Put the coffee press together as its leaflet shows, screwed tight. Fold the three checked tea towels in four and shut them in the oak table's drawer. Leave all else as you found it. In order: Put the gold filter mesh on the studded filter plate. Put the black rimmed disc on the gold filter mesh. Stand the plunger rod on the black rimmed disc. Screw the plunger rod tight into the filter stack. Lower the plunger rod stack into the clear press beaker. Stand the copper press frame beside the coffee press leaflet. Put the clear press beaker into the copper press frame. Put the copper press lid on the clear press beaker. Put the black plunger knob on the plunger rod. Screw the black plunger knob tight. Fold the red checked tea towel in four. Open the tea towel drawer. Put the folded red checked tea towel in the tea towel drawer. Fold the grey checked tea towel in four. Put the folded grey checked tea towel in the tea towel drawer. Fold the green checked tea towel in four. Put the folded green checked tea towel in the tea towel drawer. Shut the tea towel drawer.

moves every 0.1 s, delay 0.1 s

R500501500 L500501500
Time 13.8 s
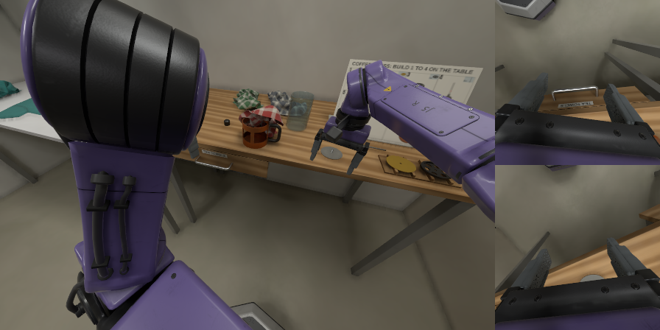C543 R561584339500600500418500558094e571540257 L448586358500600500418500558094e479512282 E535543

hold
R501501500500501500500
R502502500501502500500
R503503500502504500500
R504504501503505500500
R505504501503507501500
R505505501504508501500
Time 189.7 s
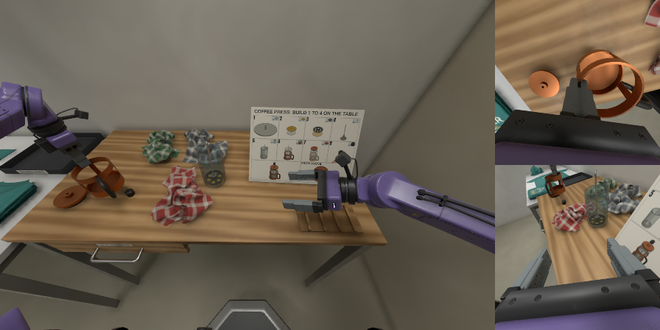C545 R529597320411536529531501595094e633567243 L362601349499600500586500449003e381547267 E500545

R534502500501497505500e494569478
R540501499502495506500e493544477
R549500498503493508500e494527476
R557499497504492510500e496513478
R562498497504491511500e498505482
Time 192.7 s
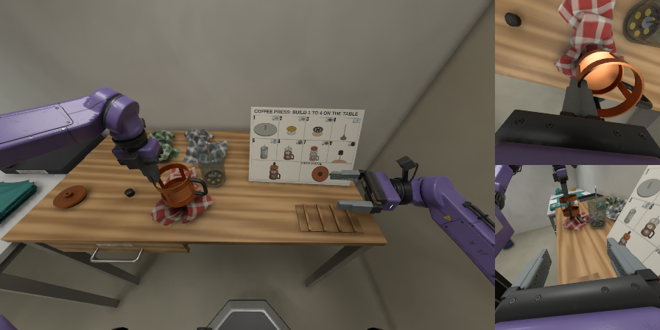C545 R561596320403518518518500598094e631598228 L433598330499600500600501509003e382540262 E500545

L561500488500486499500
L561500488500486499500
L561501488500486499500
L557502490500487499500
L552505493500489499500
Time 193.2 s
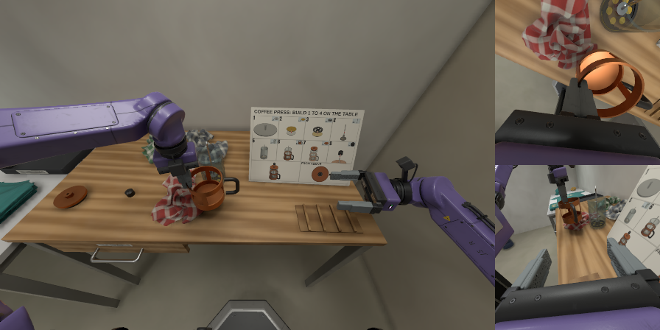C545 R561597320403518518518500598094e631598228 L458598325499600500595501530003e393533271 E500545

L546508495500490499500
L544510497500491498500
L543510498500491498500
L543510498500492499500
L543510498500492499500
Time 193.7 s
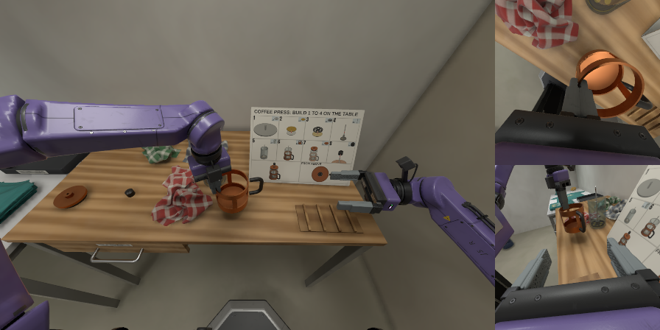C545 R561596320403518518518500598094e631598228 L478602323500600500590500544003e406531280 E500545

L543510498500492499500
L543510498500491499500
L543509498500491499500
L535514498500493499500
L521520499
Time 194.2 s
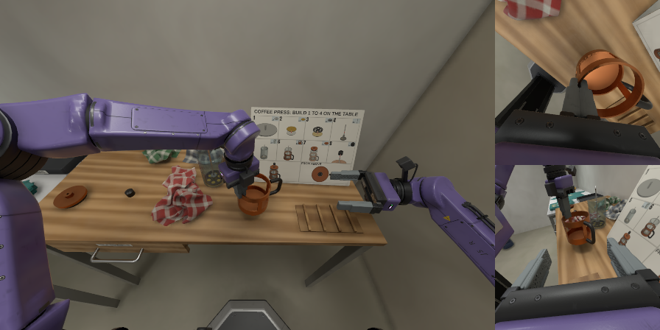C545 R561596320403518518518500598094e631598228 L496606321499600499583501555003e421531287 E500545

L508526500
L501528501
L499524501
L500517500
L500509500
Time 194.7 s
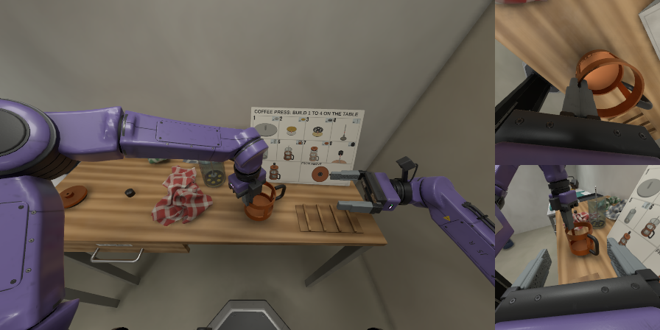C545 R561596320403518518518500598094e631598228 L500616321500600499582501557003e426535292 E500545

L500506500
L500505500
L500506500
L500504500501500500500
L500503500
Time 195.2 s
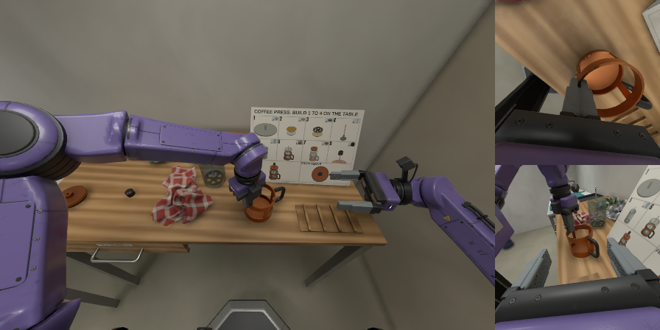C545 R561596320403518518518500598094e631598228 L500619322500600499582500557003e426536293 E500545

hold
hold
L500501500500500500515
L500502500
hold
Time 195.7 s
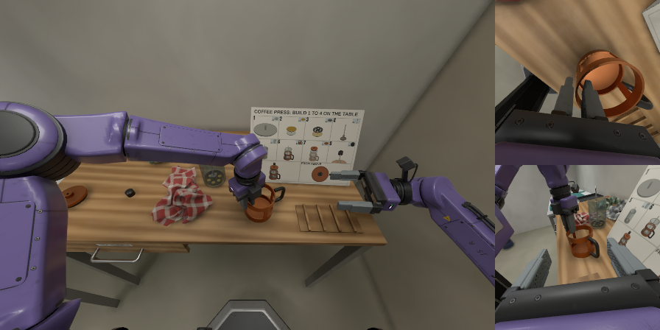C545 R561596320403518518518500598094e631598228 L500619322500600500582500557018e426536293 E500545

L500494500
L500482501
L500470502
L500465502
L500464502
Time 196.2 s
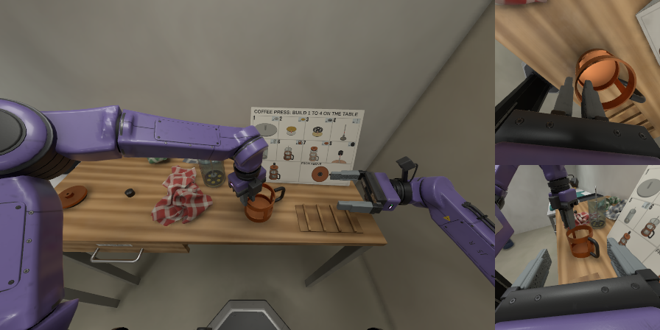C545 R561596320403518518518500598094e631598228 L500613322500600500582500557018e426535292 E500545

L499465502
L500473502
L500485501
hold
L500500500
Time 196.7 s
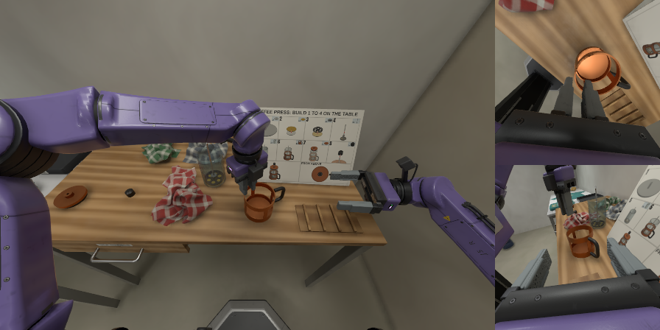C545 R561596320403518518518500598094e631598229 L500601323500600500582500557018e425530288 E500545

hold
hold
L490496507
L474489517
L460481527e479496489
L453478531
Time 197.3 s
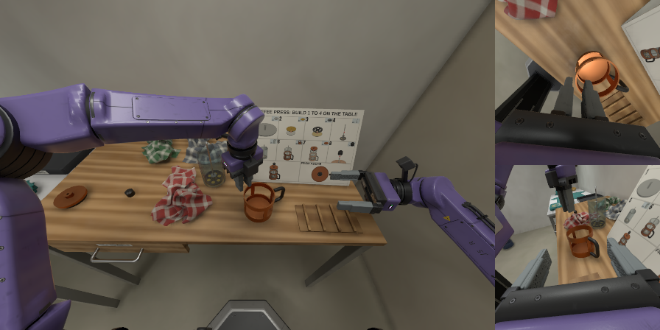C545 R561597320403517518518500598094e630598229 L495598326500600500582500557018e423530287 E500545

L452477531
L453478531
L454484531
L455493531
L456501530
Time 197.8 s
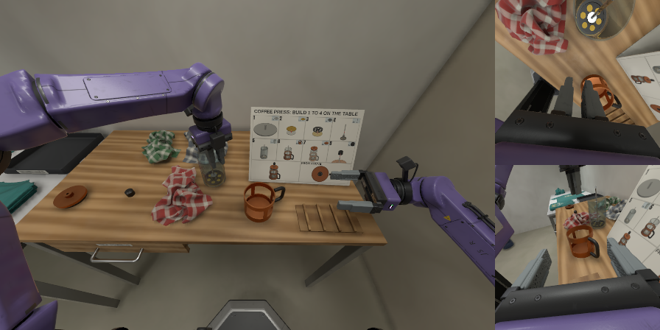C545 R561596320403517518518500598094e631598229 L475589340501600500582500557018e414529283 E500545

L457505530
L458506530
L458507530
L468510527
L482514520
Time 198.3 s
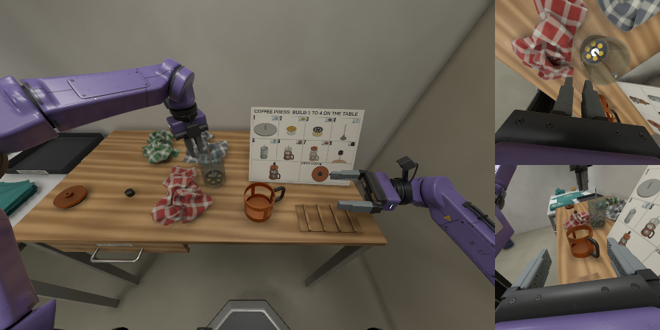C545 R561596320403518518518500598094e631598229 L457591353500600500582500557018e409533284 E500545

L496517514
L503518511
L503515508
L502509505
hold
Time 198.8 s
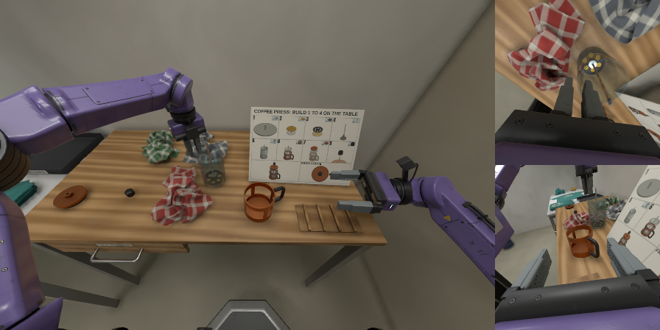C545 R561596320403517518518500598094e631598228 L455597358500600500582500557018e410536287 E500545

hold
hold
L500501500
L500506499
L500510499
L501514498
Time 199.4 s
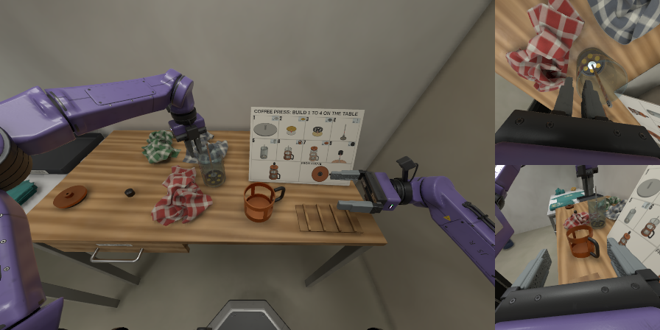C545 R561596320403518518518500598094e631598229 L455597359500600500582500557018e410537288 E500545

L501515499
L501515499
L500515499
L499515499
L499515500
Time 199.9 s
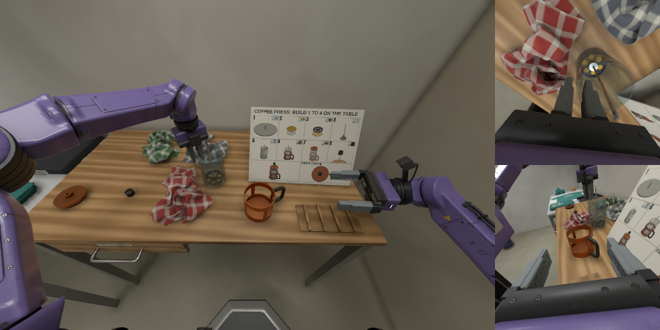C545 R561596320403518518518500598094e631598228 L455603358500600500582500557018e409539289 E500545

L500511500
hold
hold
hold
L500501500500500500482
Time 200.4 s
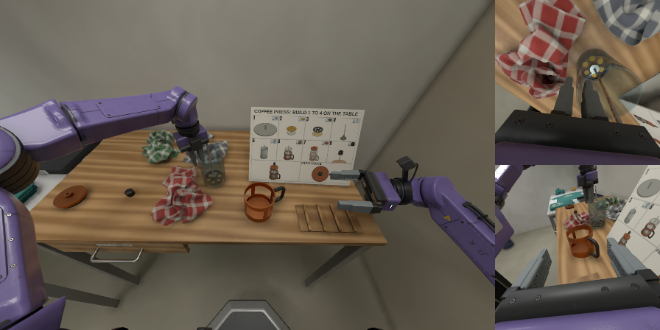C545 R561596320403518518518500598094e631598228 L455607358500600500582500557018e409540289 E500545

hold
L500501500
hold
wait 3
L499498499
L499494499
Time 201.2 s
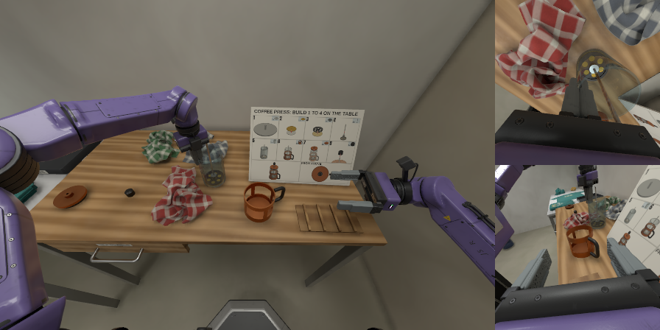C545 R561596320403518518518500598094e631598228 L455607358500600500582500557004e409540289 E500545

L500491500
L500489500
L501489500
L500488499
L501484497
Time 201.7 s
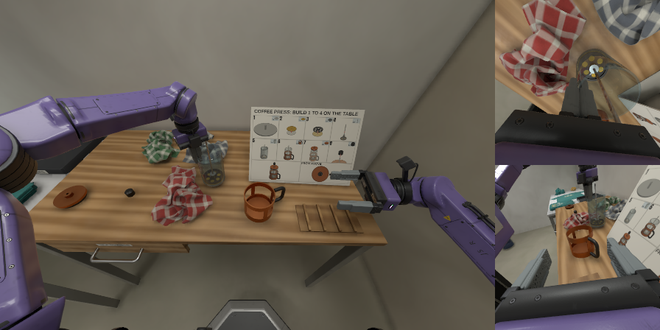C545 R561596320403518518518500598094e631598228 L455604358500600499582501557004e409539289 E500545

L502479494
L504475492
L504474491
L504474490
L504475490
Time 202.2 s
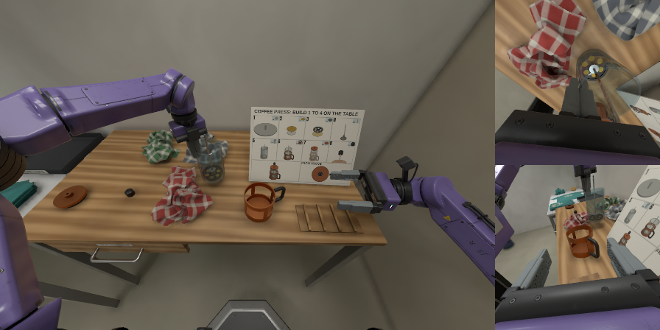C545 R561596320403518518518500598094e631598228 L456595356500600500582500557004e410535286 E500545

L504475491
L505475490
L510479487
L515484484
L520488481
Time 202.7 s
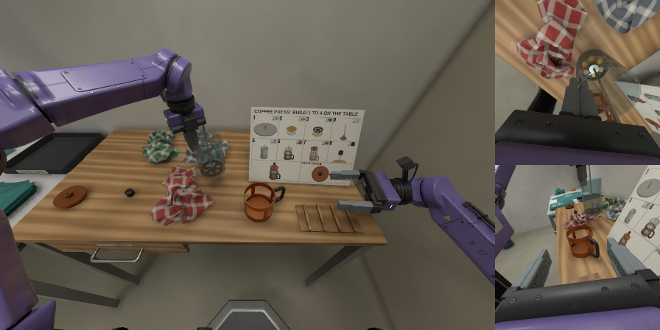C545 R561596320403518518518500598094e631598228 L458585352500600500582500557004e410531283 E500545

L521489480
L522489479
L522489479
L522489480
L522489480
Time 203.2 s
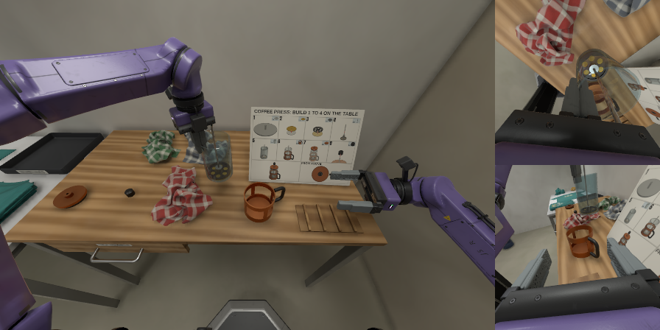C545 R561596320403518518518500598094e631598228 L467580343500600500582500557004e412527280 E500545

L525493481e510491495
L529497481
L532500481
L533501481
L533501481
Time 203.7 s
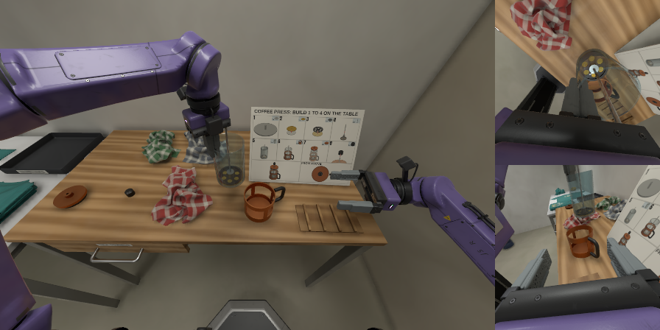C545 R561596320403518518518500598094e631598228 L478577335500600500582500557004e416524279 E500545

L533501481
L533501481
L533501481
L533501481
L531502482
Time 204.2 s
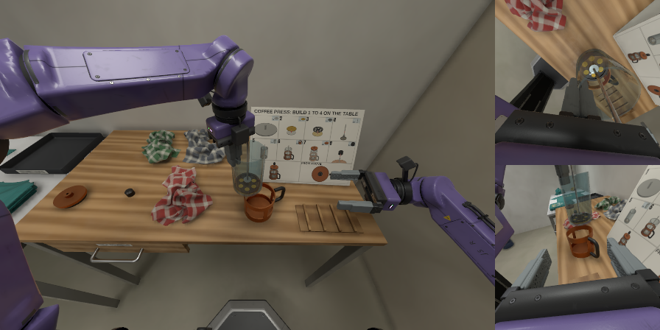C545 R561596320403518518518500598094e631598228 L493578327500600500582500557004e423523280 E500545

L521503487
L510506493
L502508498
L499508500
L499505500
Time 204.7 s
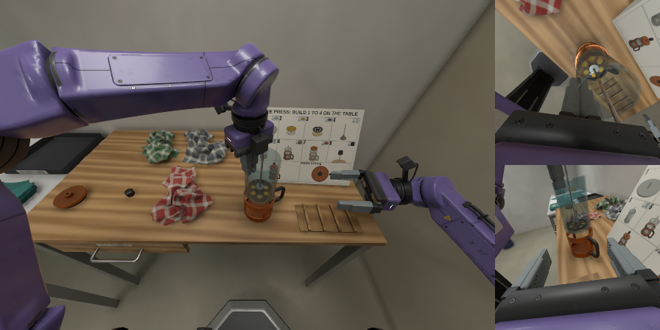C545 R561596320403517518518500598094e631598229 L501580322500600500582500557004e428522281 E500545

L500502500
hold
hold
hold
L499501500
L500502501
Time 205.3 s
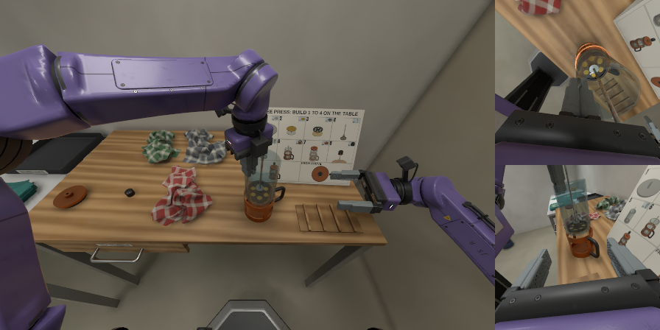C545 R561596320403518518518500598094e631598228 L501581322500600500582500557004e428523281 E500545

L499502501
L499502501
hold
L500501500
hold
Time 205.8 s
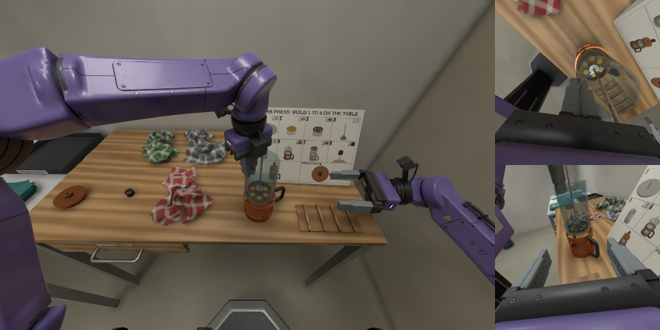C545 R561596320403518518518500598094e631598228 L501582322500600500582500557004e427523281 E500545

hold
L500501500
L500502500
hold
L500502499
L500503499
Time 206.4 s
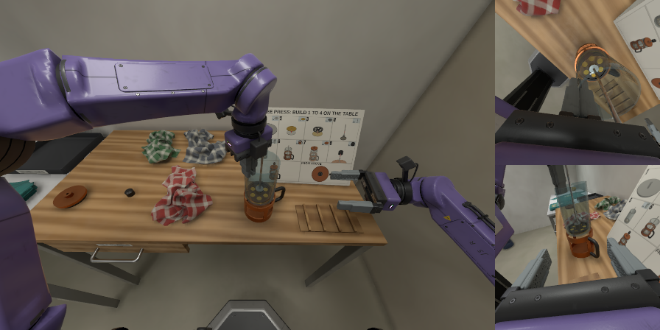C545 R561596320403518518518500598094e631598228 L501583322500600500582500557004e427523282 E500545

L500503499
L500503500
L500502500
L500503500
hold
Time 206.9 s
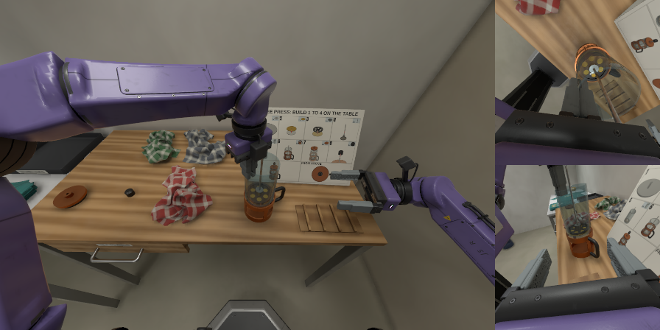C545 R561596320403518518518500598094e631598228 L501584322500600500582500557004e427524282 E500545

L500503500
hold
L499503500
hold
L500502499
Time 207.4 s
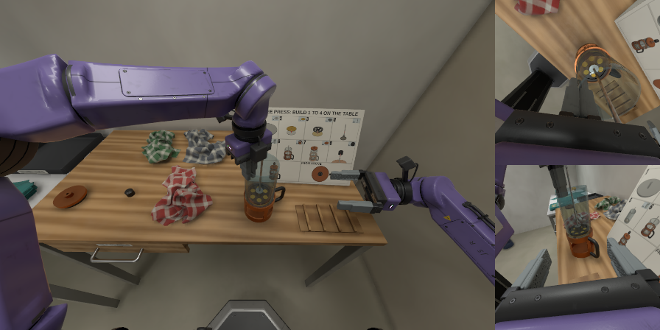C545 R561596320403518518518500598094e631598228 L501585322500600500582500557004e427524282 E500545

hold
hold
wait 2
L499504500
L499509500
L500513500
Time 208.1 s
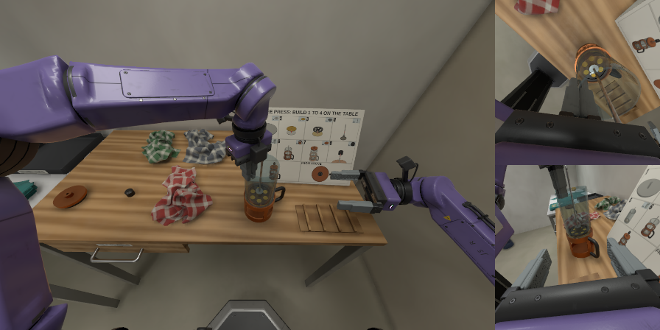C545 R561596320403518518518500598094e631598228 L501586322500600500582500557004e427524283 E500545

L500514500
L500514500
L500515500
L500514499
L500514499
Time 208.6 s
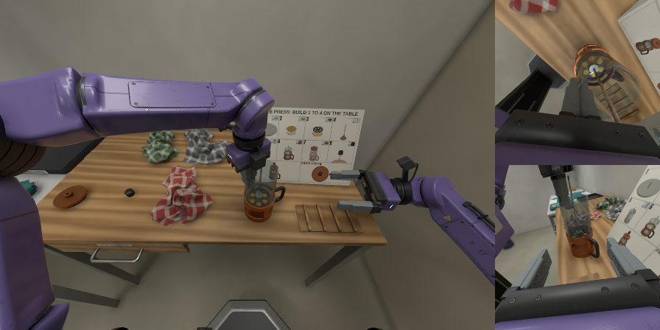C545 R561596320403518518518500598094e631598228 L501592322500600500582500557004e427526284 E500545

L500514500
L499514500
L500514500
L500513499
L500511500
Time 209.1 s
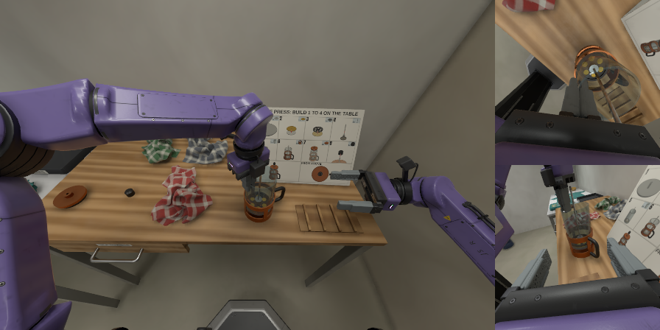C545 R561596320403518518518500598094e631598228 L501598322500600500582500557004e426528286 E500545

L500508500
L500505500
L500504499
L500504499
L500504500
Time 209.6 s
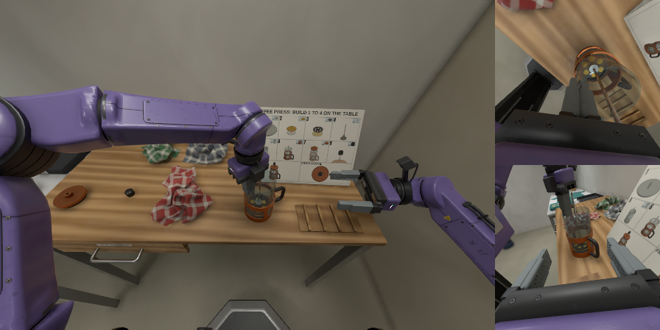C545 R561596320403518518518500598094e631598228 L501602322500600500582500557004e426529288 E500545

L500504500
L500504500
L500504500
L500503500
L500502500
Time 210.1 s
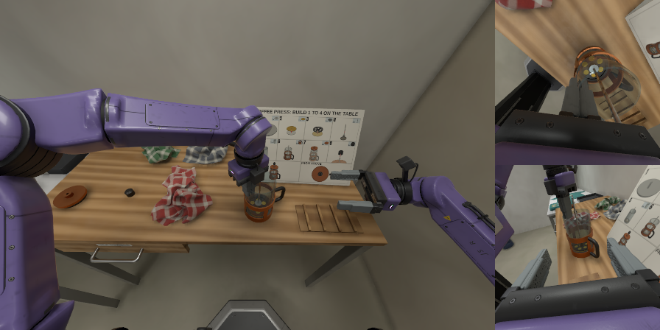C545 R561596320403518518518500598094e631598228 L501604322500600500582500557004e426530288 E500545

hold
hold
hold
L500501499
L500502499
L499503500
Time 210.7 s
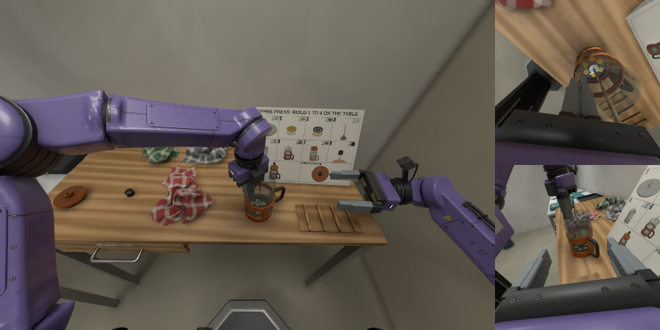C545 R561596320403518518518500598094e631598228 L501604322500600500582500557004e427530288 E500545

L499503500
L500503500
L500503500
L500503500
L500504500
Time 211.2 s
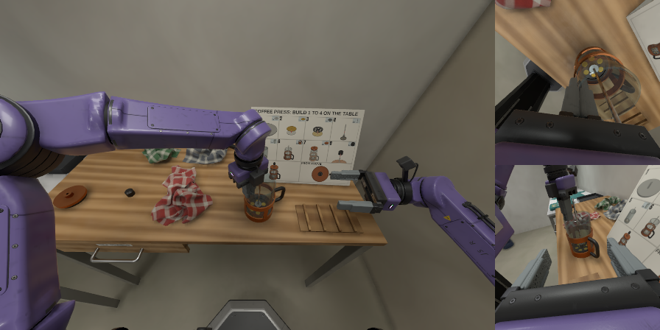C545 R561596320403518518518500598094e631598229 L501606322500600500582500557004e426531289 E500545

hold
hold
L500504500
L500505500
L500506500
L500507500
L500508500
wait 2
L500507500
L500506500
L500504500
L500503500
L500502500
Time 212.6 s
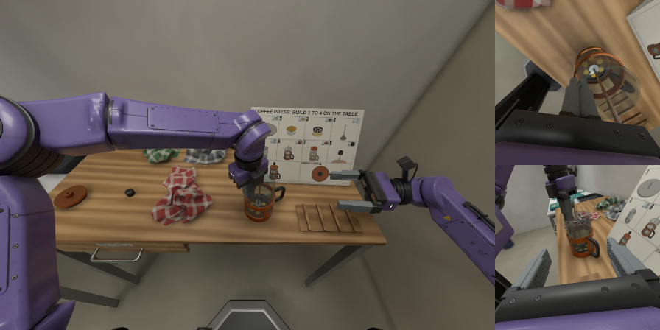C545 R561596320403518518518500598094e631598229 L501606323500600500582500557004e426531289 E500545

L500500500
L500499500
L500498500
L500496500
L500496500
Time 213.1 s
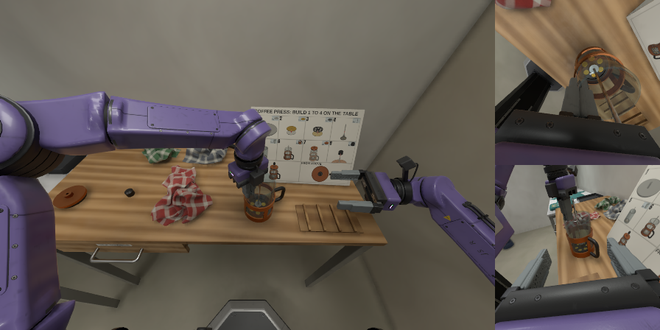C545 R561596320403518518518500598094e631598228 L501605322500600500582501557004e426531289 E500545

L500496499
hold
hold
L500500500
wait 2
L500501500
L500502500
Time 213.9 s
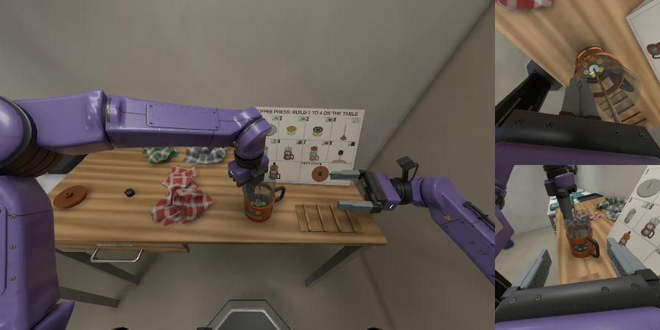C545 R561596320403518518518500598094e631598228 L501604322500600500582500557004e426530288 E500545

L500503500
L500503500
L500503500
L500503500
hold
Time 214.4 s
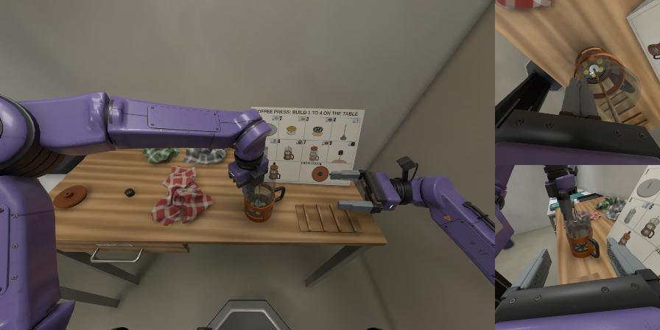C545 R561596320403518518518500598094e631598228 L501605322500600500582500557004e426531289 E500545

hold
hold
L500502500500499501514
hold
hold
hold
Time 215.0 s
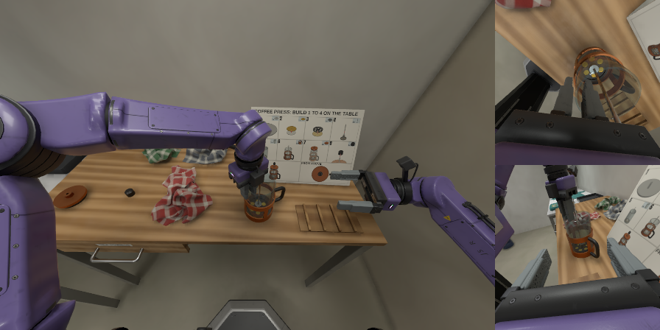C545 R561596320403518518518500598094e631598229 L501606322499600500582500557018e427531289 E500545

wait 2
L500490499
L500479499
L500469500
L500467499
L500467500
